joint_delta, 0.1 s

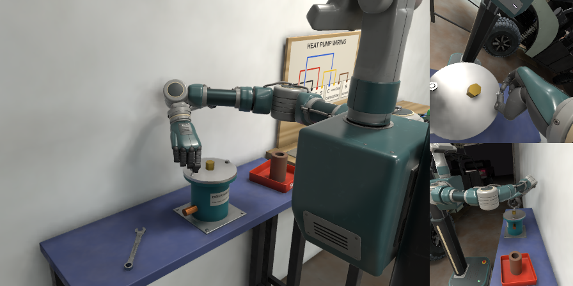R joints 87 19 -85 67 124 -103 -102, 510 -2 942, -5 2 -100, -90 42 5, 3, tips 18 34 106, 19 58 108, 7 45 63, -10 43 56, -22 42 51. Torso joints 638. Camera -198 606 1407, 66 -65 -38, -69 -72 2

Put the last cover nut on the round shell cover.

R496501498501498505497497t500505497i501494497m500499500r500499500l500500500
